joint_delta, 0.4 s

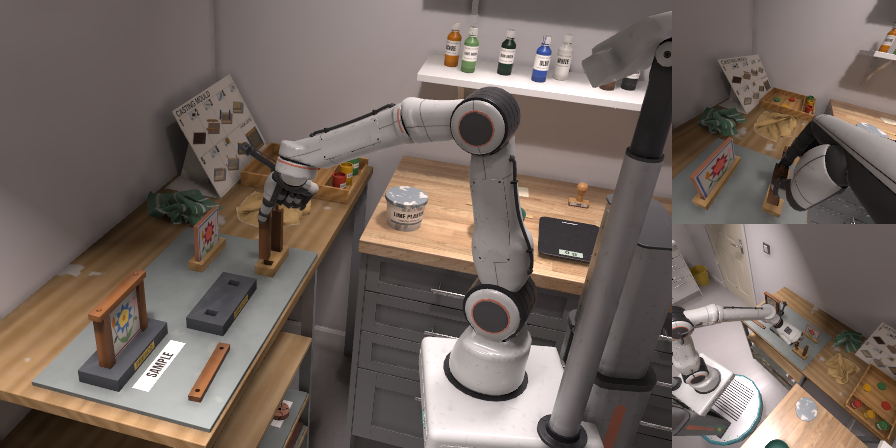R joints 26 8 112 -68 48 110, 567 -369 190, 40 -13 -91, -23 -97 4, 2, tips 22 49 176, 23 81 178, 9 63 89, -15 60 80, -31 59 72. Torso joints 501. Base. Camera 350 1090 981, 3 -87 -48, -100 -6 6

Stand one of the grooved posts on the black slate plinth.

R395496478485615516498t501511497i502489496m500500499r500501500l501500500
